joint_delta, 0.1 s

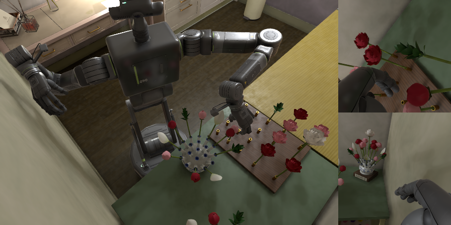R joints 137 141 -60 136 -49 101 -156, 94 -376 419, 26 44 -86, 96 -10 25, 96, tips 15 -12 123, 21 106 124, 4 106 125, -13 107 122, -28 104 102. L joints 101 62 -102 127 64 -92 79, 383 286 237, -23 15 -96, -93 -31 17, 51, tips 15 -14 124, 24 -80 125, 7 -80 125, -10 -40 66, -21 -39 60. Torso joints 384. Base. Camera 734 -155 1092, -53 18 -83, 37 93 -3

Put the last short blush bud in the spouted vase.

R500500501500501500500500 L489506494505485508504493t500495500i500504500m499505500r500500500l501500499 B500500500
